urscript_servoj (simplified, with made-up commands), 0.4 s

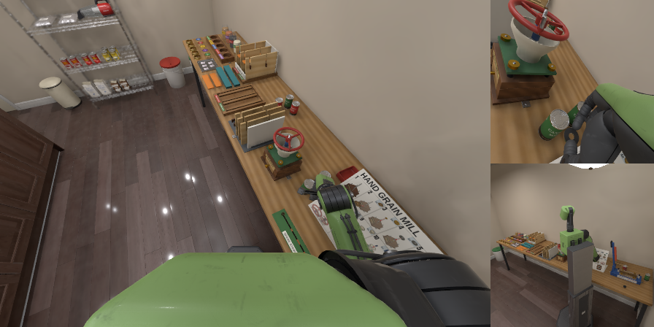R joints -17 24 131 -82 40, 374 -275 179, 0 0 -100, 89 -45 0, 8, tips 17 30 107, 18 63 108, 6 44 65, -10 43 57. Torso joints 922. Base. Head 0 58. Camera 119 0 803, 53 0 -85, 0 -100 0
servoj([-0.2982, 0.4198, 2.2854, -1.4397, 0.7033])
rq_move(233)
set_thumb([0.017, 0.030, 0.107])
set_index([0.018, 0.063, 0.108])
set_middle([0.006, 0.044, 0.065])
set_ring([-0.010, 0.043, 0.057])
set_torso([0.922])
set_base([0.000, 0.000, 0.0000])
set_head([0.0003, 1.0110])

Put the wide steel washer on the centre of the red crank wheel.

servoj([-0.0087, 0.3528, 2.2425, -1.6909, 0.6037])
rq_move(255)
set_thumb([0.018, 0.034, 0.105])
set_index([0.018, 0.059, 0.106])
set_base([0.000, 0.000, 0.0002])
